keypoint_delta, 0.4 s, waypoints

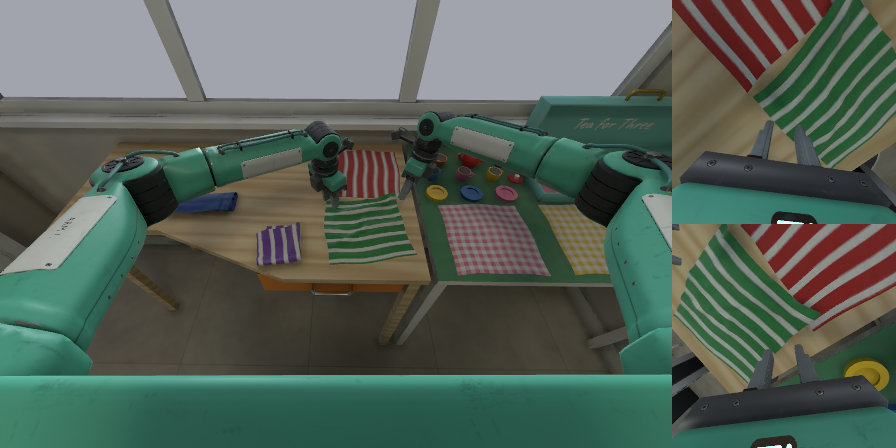R 205 576 565, -20 97 -13, 48 22 85, 32. L -16 581 537, 8 100 3, 61 -3 -79, 31. Base. Head 0 52. Camera 1395, 0 79 61, 100 0 0

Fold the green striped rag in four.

R494505461524509504482495528 L482507461505498488536497515
